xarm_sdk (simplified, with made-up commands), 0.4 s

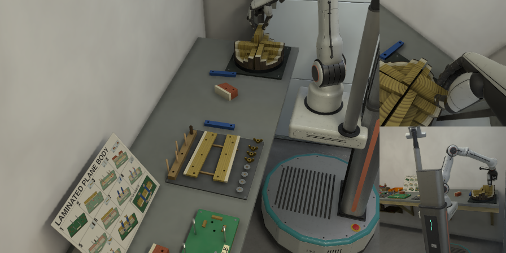R 447 -419 1023, 2 1 -100, 100 1 2, 21, tips 21 45 176, 34 87 178, 9 87 177, -14 61 79, -31 59 72. Base. Camera 46 1541 2164, 30 -67 -68, -94 -33 -9
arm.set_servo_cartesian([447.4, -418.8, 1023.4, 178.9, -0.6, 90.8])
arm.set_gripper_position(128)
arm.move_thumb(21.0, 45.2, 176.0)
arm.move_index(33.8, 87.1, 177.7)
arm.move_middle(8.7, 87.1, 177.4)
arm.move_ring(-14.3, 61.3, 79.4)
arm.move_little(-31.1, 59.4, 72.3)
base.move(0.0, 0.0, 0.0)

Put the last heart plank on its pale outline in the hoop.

arm.set_servo_cartesian([450.1, -420.7, 989.1, 178.8, -0.5, 90.8])
arm.set_gripper_position(38)
arm.move_thumb(22.0, 62.6, 170.9)
arm.move_index(32.0, 78.9, 175.0)
arm.move_middle(8.7, 78.0, 174.4)
arm.move_ring(-14.5, 61.8, 79.0)
arm.move_little(-30.4, 59.1, 72.6)
base.move(0.0, -0.2, 0.0)
